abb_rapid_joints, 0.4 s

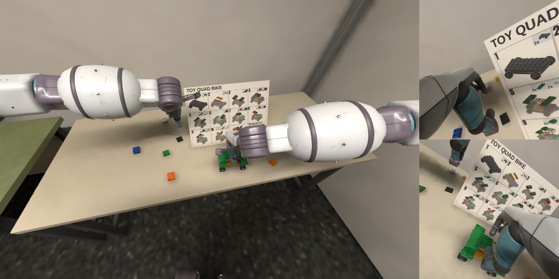R joints 118 42 -114 131 36 -71 93, 577 -48 78, -2 -1 -100, 98 19 -3, 19, tips 24 30 133, 25 84 136, 9 56 79. L joints 116 52 -101 119 46 -89 107, 705 230 135, 1 0 -100, -81 -58 -1, 26, tips 24 -26 133, 25 -90 135, 9 -55 93. Torso joints 423. Base. Head 6 51. Camera 217 8 610, 63 7 -77, 11 -99 0
T_ROB_R: MoveAbsJ [118.2,42.0,-114.0,131.3,35.9,-70.6,93.0], vmax, fine, tool0;
T_ROB_R: g_MoveTo 19.2;
T_ROB_R: Set_thumb [23.8,30.4,133.5];
T_ROB_R: Set_index [25.3,83.8,136.0];
T_ROB_R: Set_middle [8.8,56.2,78.7];
T_ROB_L: MoveAbsJ [115.8,52.0,-101.0,118.6,45.9,-89.0,107.3], vmax, fine, tool0;
T_ROB_L: g_MoveTo 26.1;
T_ROB_L: Set_thumb [24.3,-25.9,133.1];
T_ROB_L: Set_index [25.0,-90.0,134.8];
T_ROB_L: Set_middle [8.9,-54.8,92.6];
Set_torso [423.2];
Set_base [0.0,0.0,0.0];
Set_head [6.3,50.7];

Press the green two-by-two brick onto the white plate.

T_ROB_R: MoveAbsJ [118.3,42.1,-114.4,132.1,30.1,-71.3,95.5], vmax, fine, tool0;
T_ROB_R: g_MoveTo 22.9;
T_ROB_R: Set_thumb [23.9,27.7,133.5];
T_ROB_R: Set_index [24.8,88.8,134.9];
T_ROB_R: Set_middle [8.8,53.9,91.3];
T_ROB_L: MoveAbsJ [115.9,52.0,-101.0,118.6,45.9,-89.0,107.3], vmax, fine, tool0;
T_ROB_L: g_MoveTo 26.4;
T_ROB_L: Set_thumb [24.4,-25.8,133.1];
T_ROB_L: Set_index [25.0,-89.6,134.8];
T_ROB_L: Set_middle [8.9,-55.0,92.0];
